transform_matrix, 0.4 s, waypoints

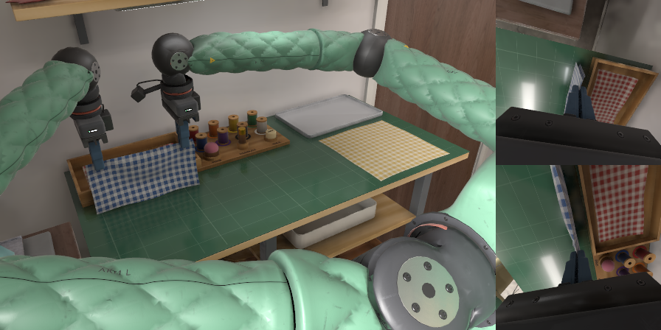R 690 287 122, 6 -1 -100, 100 -1 6, 2. L 694 484 125, 5 1 -100, 100 -2 5, 2. Base. Camera -142 564 574, 75 -40 -52, -49 -87 -4
right matrix: 0.014 0.998 0.058 0.690 1.000 -0.014 -0.007 0.287 -0.006 0.058 -0.998 0.122; gripper: 0.002
left matrix: 0.017 0.998 0.054 0.694 1.000 -0.017 0.006 0.484 0.007 0.054 -0.999 0.125; gripper: 0.002
base: 0.000 0.000 0.000

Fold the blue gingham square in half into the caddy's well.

right matrix: 0.015 0.995 0.100 0.730 1.000 -0.015 -0.001 0.287 0.000 0.100 -0.995 0.110; gripper: 0.005
left matrix: 0.017 0.996 0.091 0.735 1.000 -0.018 0.004 0.483 0.006 0.091 -0.996 0.112; gripper: 0.005
